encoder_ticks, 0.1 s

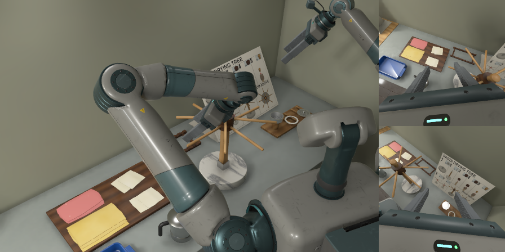R joints 98 47 -61 75 -79 90 -20, 733 -310 415, 37 49 -79, 80 -60 0, 85. L joints 134 26 -102 129 -81 99 144, 500 163 362, 50 36 -79, 72 -68 14, 80. Torso joints 653. Base. Camera -448 525 1156, 74 -27 -61, -35 -94 -1
3165,2587,1358,2904,1151,3077,1821,85,3577,2347,887,3519,1121,3173,3692,80,653,0,0,2048

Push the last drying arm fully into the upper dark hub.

done
